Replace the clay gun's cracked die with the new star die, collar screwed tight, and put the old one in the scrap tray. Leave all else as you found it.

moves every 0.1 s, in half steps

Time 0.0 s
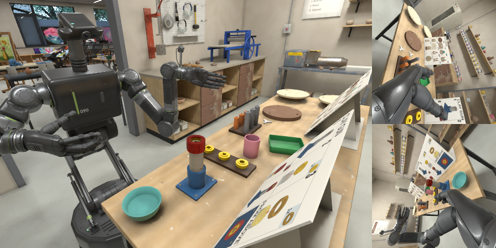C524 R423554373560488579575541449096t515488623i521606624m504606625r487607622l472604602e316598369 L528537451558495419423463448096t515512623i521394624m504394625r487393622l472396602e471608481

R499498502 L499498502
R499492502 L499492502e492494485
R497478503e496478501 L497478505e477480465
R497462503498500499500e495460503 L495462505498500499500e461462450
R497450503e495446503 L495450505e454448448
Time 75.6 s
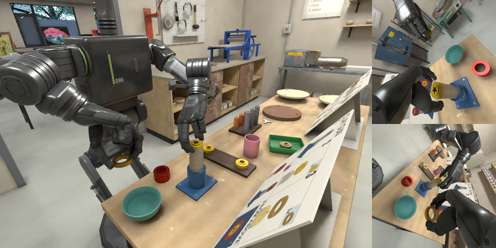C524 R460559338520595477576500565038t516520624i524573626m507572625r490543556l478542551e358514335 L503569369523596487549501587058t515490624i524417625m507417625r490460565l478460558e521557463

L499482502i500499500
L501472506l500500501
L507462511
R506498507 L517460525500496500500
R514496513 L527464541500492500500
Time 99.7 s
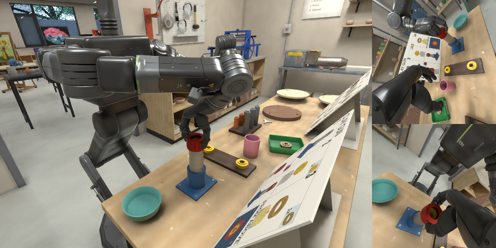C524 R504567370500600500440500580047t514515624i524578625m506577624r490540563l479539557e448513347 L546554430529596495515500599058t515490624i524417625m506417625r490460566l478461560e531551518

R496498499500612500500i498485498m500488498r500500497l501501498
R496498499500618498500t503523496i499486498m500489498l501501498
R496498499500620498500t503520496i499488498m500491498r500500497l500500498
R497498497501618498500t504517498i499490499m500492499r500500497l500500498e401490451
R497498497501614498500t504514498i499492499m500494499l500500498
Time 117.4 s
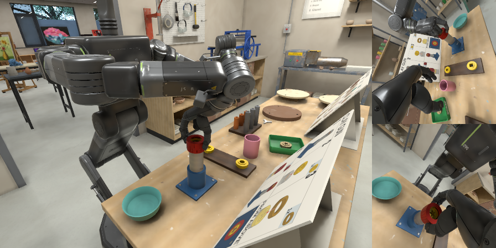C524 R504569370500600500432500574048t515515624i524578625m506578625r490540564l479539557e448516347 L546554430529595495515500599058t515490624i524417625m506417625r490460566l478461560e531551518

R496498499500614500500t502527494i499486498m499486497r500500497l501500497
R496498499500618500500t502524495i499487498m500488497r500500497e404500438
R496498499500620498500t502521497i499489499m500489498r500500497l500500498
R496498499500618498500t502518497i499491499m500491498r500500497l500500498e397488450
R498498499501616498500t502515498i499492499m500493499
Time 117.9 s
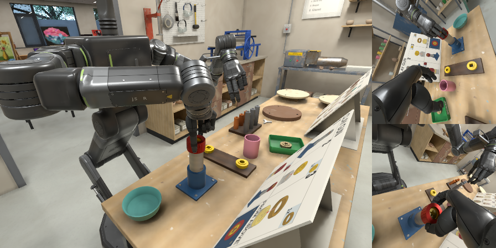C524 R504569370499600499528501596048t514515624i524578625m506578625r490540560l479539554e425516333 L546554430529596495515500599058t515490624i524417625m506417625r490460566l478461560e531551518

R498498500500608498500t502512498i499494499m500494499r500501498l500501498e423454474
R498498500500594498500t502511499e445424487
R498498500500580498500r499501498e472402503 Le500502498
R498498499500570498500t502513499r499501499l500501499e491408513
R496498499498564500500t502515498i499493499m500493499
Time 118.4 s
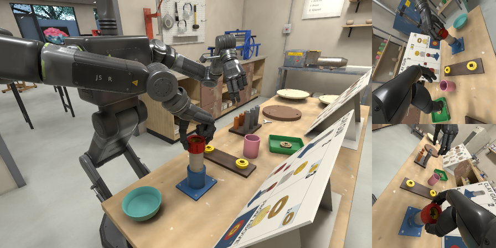C524 R504569370500600500588500547049t514514624i524578625m506578625r490541557l479540552e414498331 L546554430529595495515500599058t515490624i524417625m506417625r490460566l478461560e531551518

R496498499500564500500t502516498r500501499l500501499e503450514
R496500499500564500500t504515498i499492499m500492498r500501499
R496500499500564500500r500502499l500501500
R497500497498572500500t506514498i499493499m499491498
R497498497500584500500
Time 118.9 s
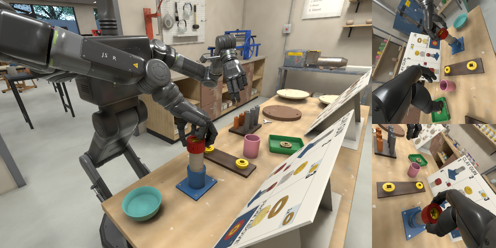C524 R504569370499600500600501493048t513515624i524578625m507579625r490543556l478542551e416491333 L546554430529595495515500599058t515490624i524417625m506417625r490460566l478461560e531551518

R497498497500594498500e555496521
R498498500500606498500t508512498
R499498504500614500500t511512499m500494499e594494546
R502498510500618500500t513510500i498494500m500497500
R502498508498612500500i498493500m500498500e593504557
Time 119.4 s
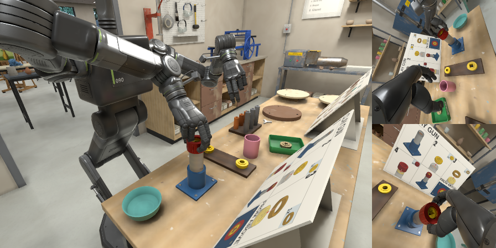C524 R503569369500600501554500416047t510514624i524577625m506575625r490543556l478542551e434491341 L545554429530595495515500599058t515490624i524417625m506417625r490460566l478461560e531551518

R502498508498584500500t510511499i498494499e567504545
R501498504500556502500i498494499
R496498501500544502500
R494500500500540502500t504512498m500493498
R494498500500540500500t503514498i499493499m499492498
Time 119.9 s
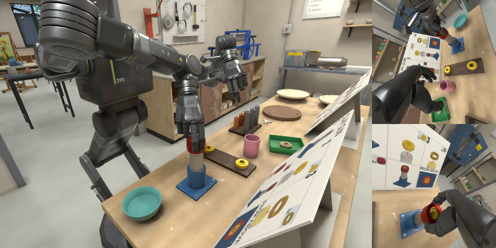C524 R504569369500600500507500400048t517514624i523577625m506579626r490543556l478542551e446493349 L546554430529596495515500599058t515490624i524417625m506417625r490460566l478461560e531551518

R496498501500536500500t503515498
R496498501500522500500t505516498i499492499
hold
R498498500
Rm500493498
Rt506514498i499492499
Rt503506500i499497500m500497500
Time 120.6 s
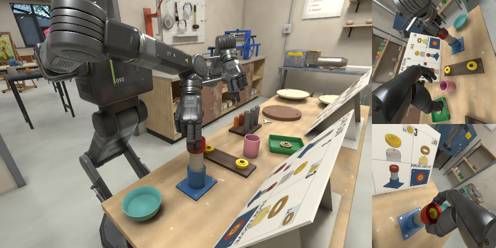C524 R503569370500600500488500401051t514513624i524579625m506579625r490543556l478542551e448494351 L546554430529595495515500599058t515490624i524417625m506417625r490460566l478461560e531551518

Rt500499500i500501500m500501500
Rt500499500i500501500m500501500
Rt500498500i500502500m500502500
R498498499500502500500t500498500i500502500m500502500
Rt500496500i500504500m500504500
Rt501494500i500507500m500507500r500498503l501498502
Rr500497504l500499503
Rr500498507l501498506
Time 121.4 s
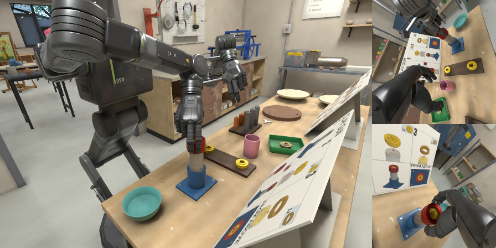C524 R504569369500600500487500401062t514508624i524585625m506585625r490542558l478541552e448494351 L546554430529595495515500599058t515490624i524417625m506417625r490460566l478461560e531551518

Rl500499504
Rr500499503
R498496500500498500500r500500502l500500502
R498492500500494500500r500500502
R496486501500492500500r500500502
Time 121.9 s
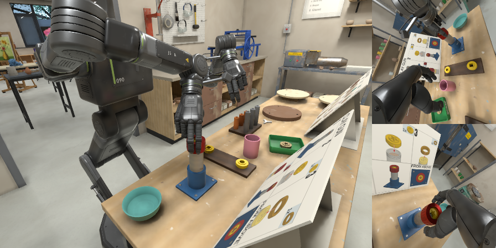C524 R504569370500600500488500401066t514506624i524587625m506587625r490540564l478539558e448494351 L546554430529595495515500599058t515490624i524417625m506417625r490460566l478461560e531551518

R496476499500488500500l501500501
R496466499500482500500r500500501
R495458497500478498500l500500501e475470490
R490454492500474498500e468466487
R482458486497472497500e458470480
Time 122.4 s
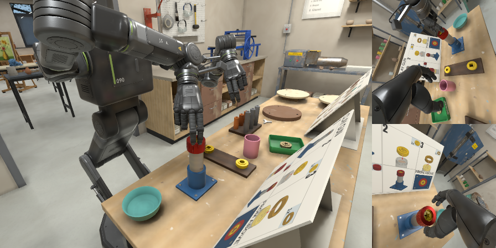C524 R503561369500600499503499400066t514506624i524587625m506587625r490540566l479539559e443488348 L546554430529596495515500599058t515490624i524417625m506417625r490460566l478461560e531551518

R476462479492472494500e450472475
R468470471489472490500
R462476464489472488500
R457482459489472488500
R454486456486472487500
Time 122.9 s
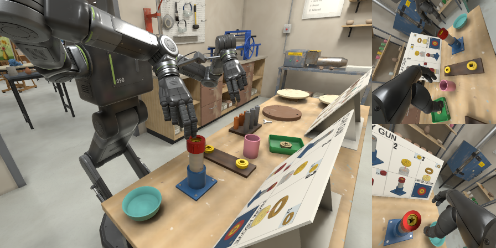C524 R496553361509599492530489405066t515506624i524587625m506587625r490540566l478539559e427483340 L546554430529596495515500599058t515490624i524417625m506417625r490460566l478461560e531551518

R454488458486472487500
R457490461486474487500e412504469
R463490466489478488500e420504477
R468492473492482492500
R477492481494486493500
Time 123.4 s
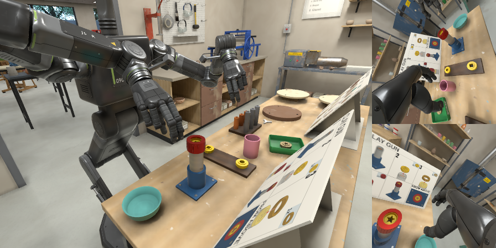C524 R486551351522596485547476415066t515506624i524587625m506587625r490540566l478539559e406485333 L545554430529595495515500599058t515490624i524417625m506417625r490460566l478461560e531551518

R484496487495492497500
R492498494498496499500
hold
R498498500
hold
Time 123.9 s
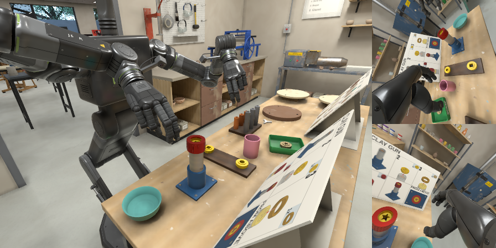C524 R485551349525596484550473418066t515506624i524587625m506587625r490540566l478539559e401486332 L546554430529595495515500599058t515490624i524417625m506417625r490460566l478461560e531551518

hold
hold
hold
hold
hold
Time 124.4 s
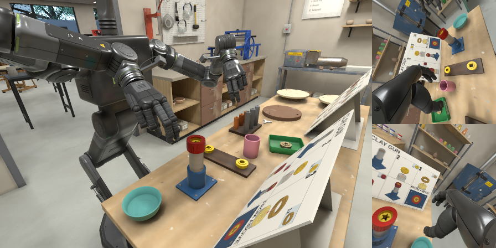C524 R484550349525596484550473418066t515506624i524587625m506587625r490540566l478539559e400486332 L545554430529595495515500599058t515490624i524417625m506417625r490460566l478461560e531551518

done
